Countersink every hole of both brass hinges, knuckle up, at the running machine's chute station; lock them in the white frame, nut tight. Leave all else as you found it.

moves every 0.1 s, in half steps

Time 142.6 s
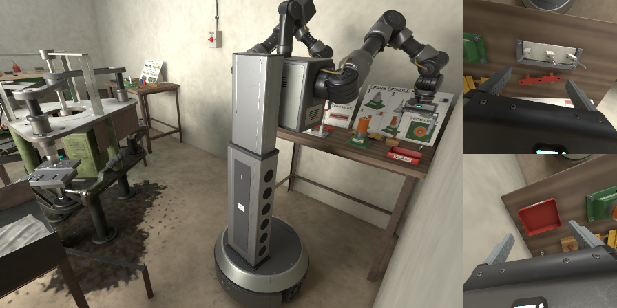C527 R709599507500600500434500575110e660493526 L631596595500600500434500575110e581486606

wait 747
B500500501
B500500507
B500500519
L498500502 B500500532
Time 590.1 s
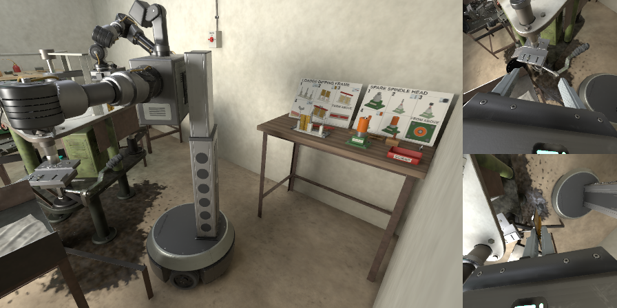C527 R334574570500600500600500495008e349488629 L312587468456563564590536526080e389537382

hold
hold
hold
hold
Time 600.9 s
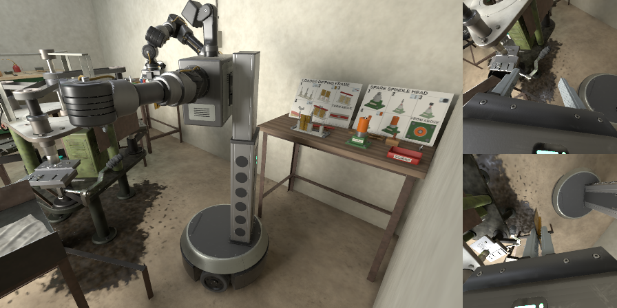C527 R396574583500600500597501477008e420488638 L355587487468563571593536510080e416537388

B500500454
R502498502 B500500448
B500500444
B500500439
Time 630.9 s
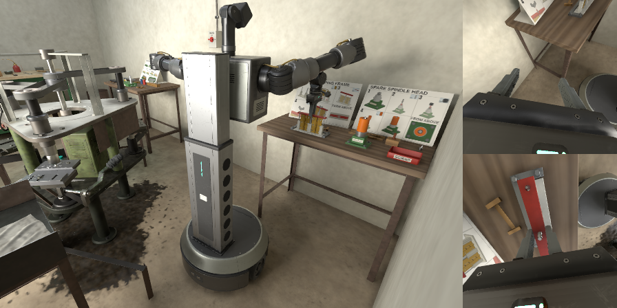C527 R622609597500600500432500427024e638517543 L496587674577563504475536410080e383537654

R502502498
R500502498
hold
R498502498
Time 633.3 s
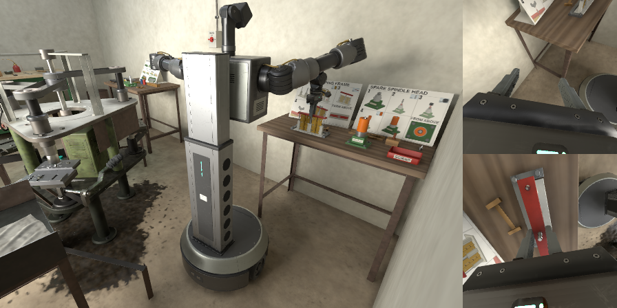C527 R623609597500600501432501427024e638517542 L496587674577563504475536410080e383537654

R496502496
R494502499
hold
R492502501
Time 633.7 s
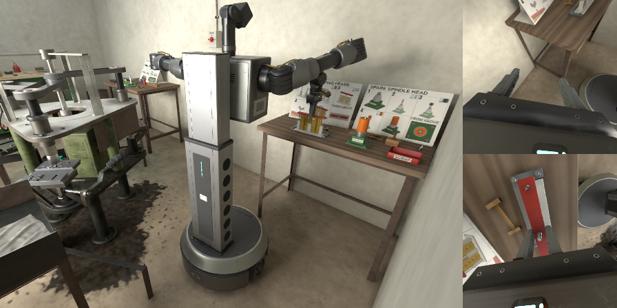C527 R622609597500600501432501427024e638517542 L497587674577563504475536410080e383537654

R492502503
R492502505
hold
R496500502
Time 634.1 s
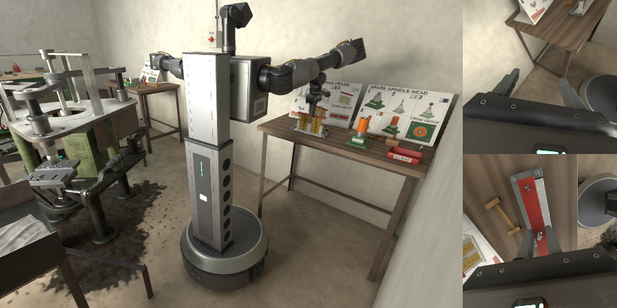C527 R622609597500600500432500427024e638517543 L497587674577563504475536410080e383537654

R498500502
R500502502
R502502502500498500500
R502500500
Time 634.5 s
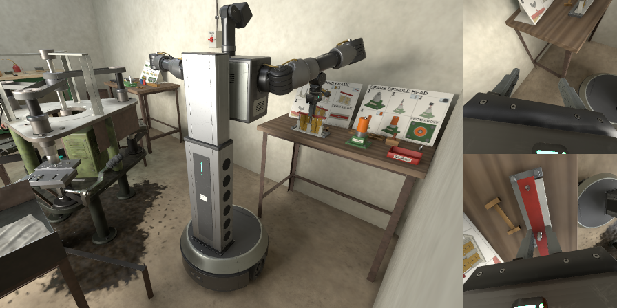C527 R622609597500600500432500427024e638517543 L496587674577563504475536410080e383537654

hold
R502502500500502500500
hold
R502502502
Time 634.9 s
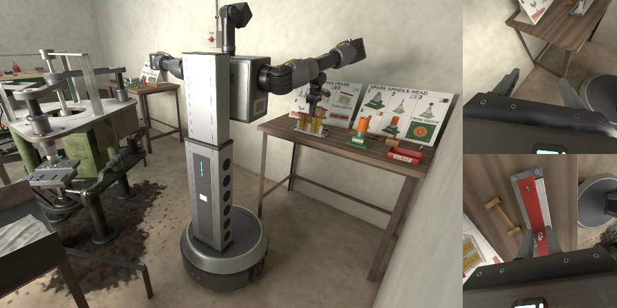C527 R622609597500600500432500427024e638517543 L496587674577563504475536410080e383537654

hold
R502502504
R504502504
R507502505
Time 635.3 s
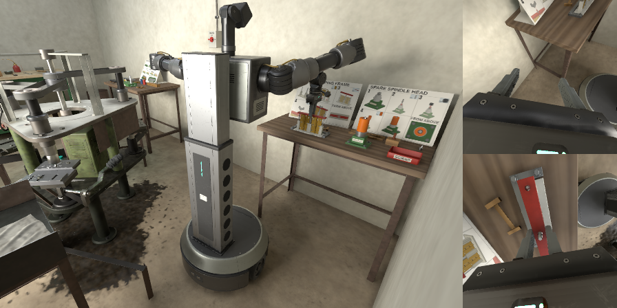C527 R622609597500600500432500427024e638517543 L496587674577563504475536410080e383537654

hold
R508502503
R508502503
R510502503
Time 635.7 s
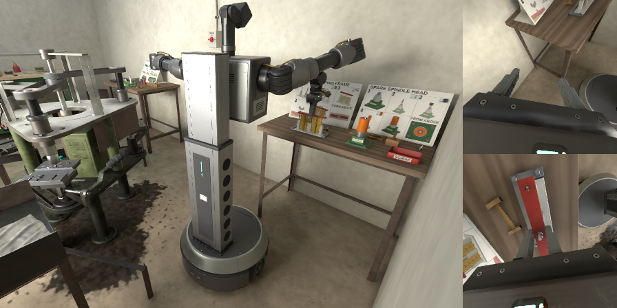C527 R623609598499600500432499427024e638517543 L496587674577563504475536410080e383537654

R510502499
R510502495
hold
R498500500
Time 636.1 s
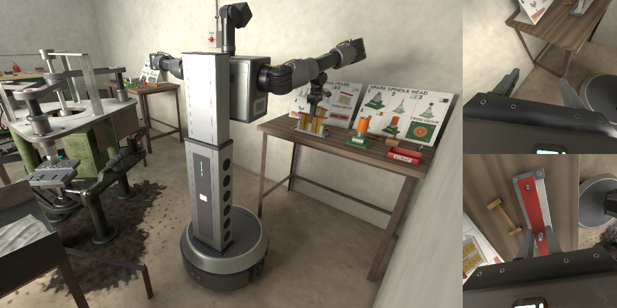C527 R623609597500600500432500427024e638517542 L496587674577563504475536410080e383537654

R496498504
R498494504
R504494500
R504498500502500500500
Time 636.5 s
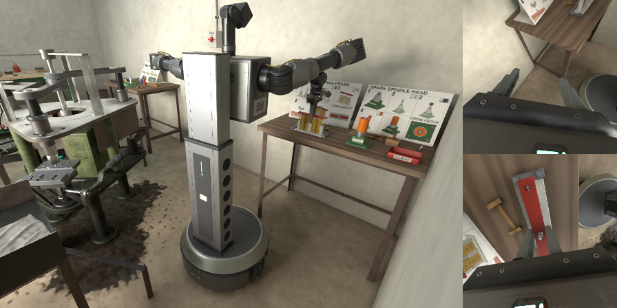C527 R623609597500600500432500427024e638517543 L497587674577563504475536410080e383537654

R504500500502498500500
R502504500500496500500
R500504500
hold
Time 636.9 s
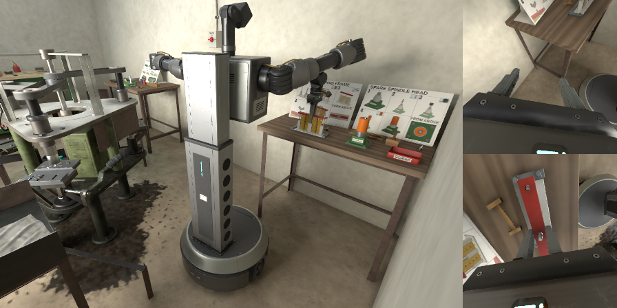C527 R623609597500600500432500426024e638517542 L496587674577563504475536410080e383537654

R502504500500500500500
R502504500500504500500
R502502500500508500500
R502502500500508500500
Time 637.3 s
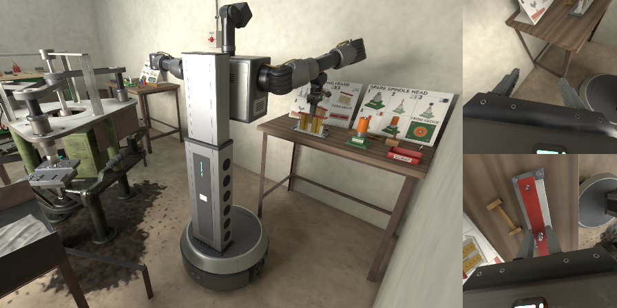C527 R623609597500600500431500427024e638518542 L496587674577563504475536410080e383537654

R502502500
R502502500500504500500
R500502500500500500500
R500502500500498500500
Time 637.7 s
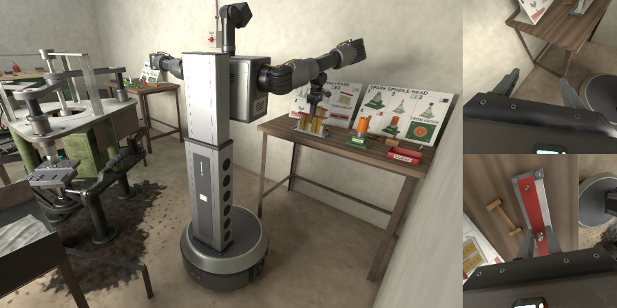C527 R623609597500600500431500428024e638518542 L496587674577563504475536410080e383537654

R500502502
R500502504
hold
R502502502
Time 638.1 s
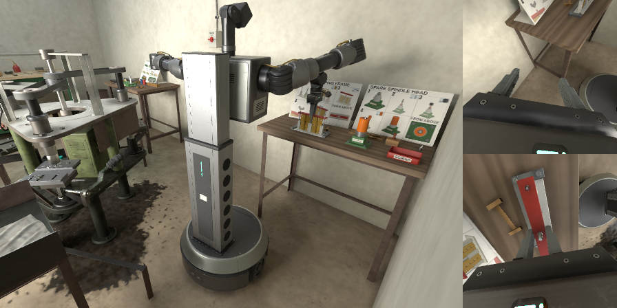C527 R623609597500600500432500427024e638518543 L496587674577563504475536410080e383537654

hold
R500502500
R502502500
R504502498
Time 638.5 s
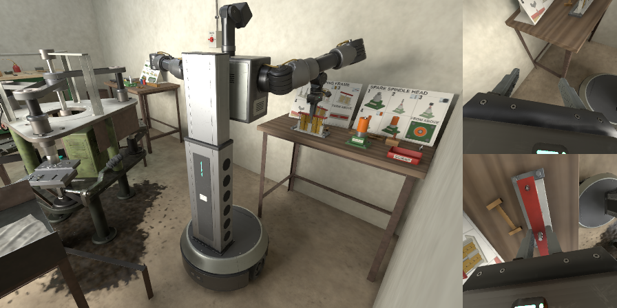C527 R623609597500600500432500427024e638518542 L496587674577563504475536410080e383537654

hold
R504502496
R503502494
R503502492
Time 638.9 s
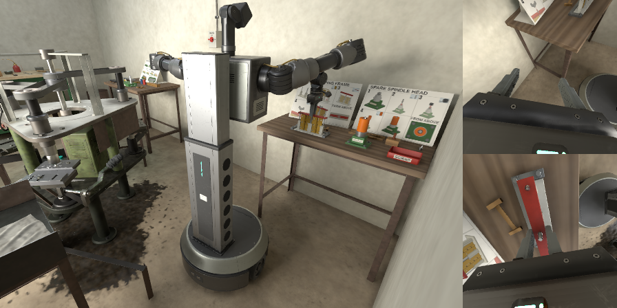C527 R623609597500600500432500427024e639518542 L496587674577563504475536410080e383537654

R501502490
R501502488
hold
hold
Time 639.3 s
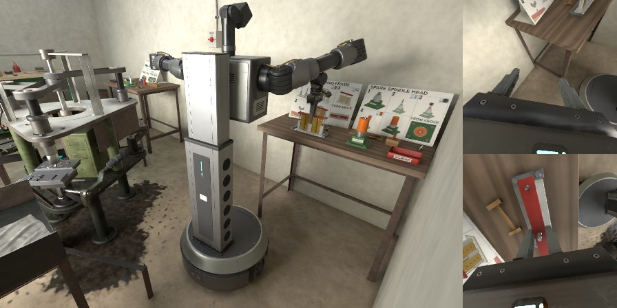C527 R623609597500600501432500427024e639518541 L496587674577563504475536410080e383537654

R501502494
R500502496
R500502498
R500504500
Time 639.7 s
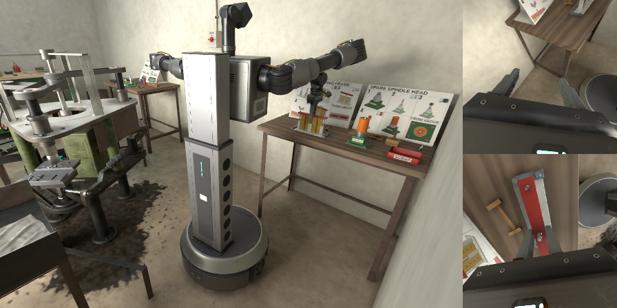C527 R623609597500600501432500427024e639518541 L496587674577563504475536410080e383537654

R500502502500498500500
R500502502
R500502502500496500500
hold
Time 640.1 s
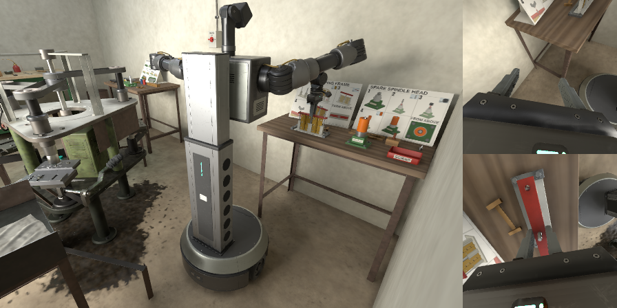C527 R623609597500600500432500427024e639518542 L497587674577563504475536410080e383537654

R498502502500500500500
R498502500
R498502498
R496500496
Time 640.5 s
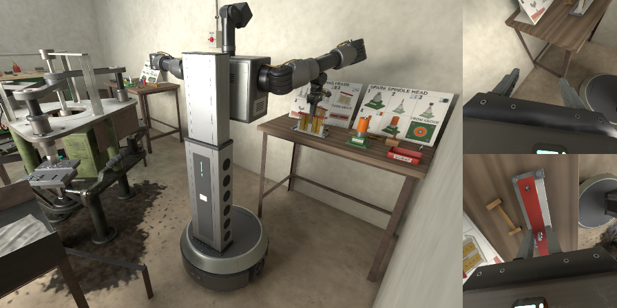C527 R623609597500600500432500427024e639518542 L496587674577563504475536410080e383537654

hold
R494502497
hold
R492500497
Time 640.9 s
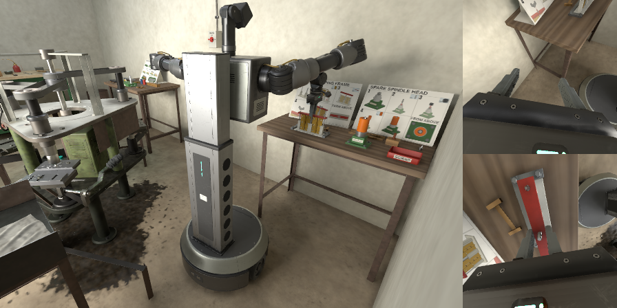C527 R623609597500600501432501427024e639518542 L497587674577563504475536410080e383537654

R490502497
R490502499
R490500501
hold
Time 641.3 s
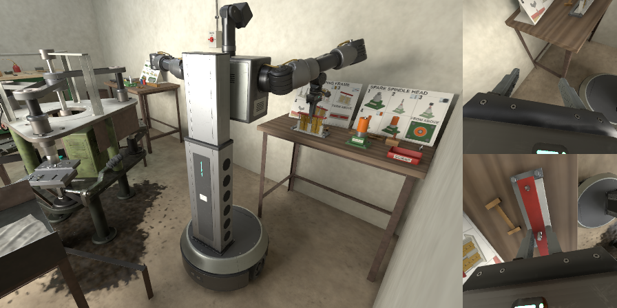C527 R622609597500600501432501427024e639518542 L497587674577563504475536410080e383537654

R494500501
R498502500
R500500500
R502500500
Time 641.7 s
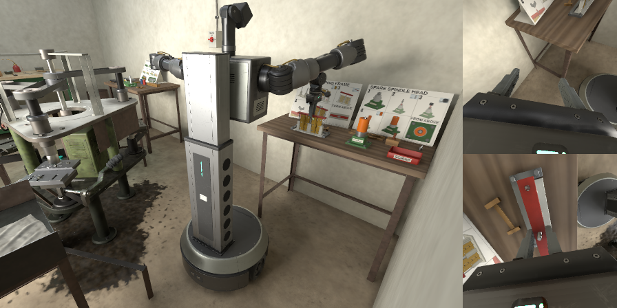C527 R622609597500600500432500427024e638518542 L496587674577563504475536410080e383537654

R502502500500500500500
R502502500500502500500
hold
R498502502
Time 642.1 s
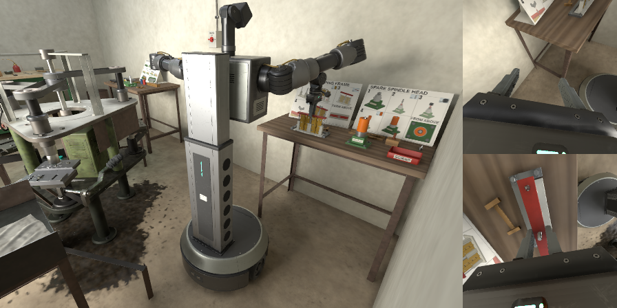C527 R622609597500600500432500427024e638518542 L496587674577563504475536410080e383537654

hold
R498500504
R496502504
R497502506
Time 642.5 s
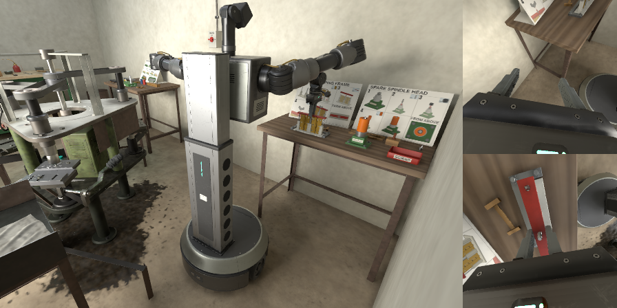C527 R622609597500600500432500427024e638518542 L497587674577563504475536410080e383537654

R495500509
R495500511
R497500510
hold
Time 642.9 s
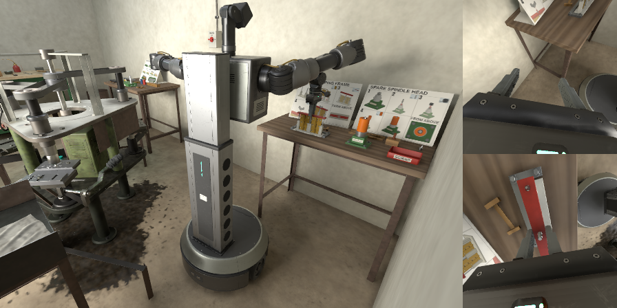C527 R622609597500600500431500427024e638518543 L497587674577563504475536410080e383537654

R500500504502498500500
R500500502
R500502500500498500500
R500500498500498500500
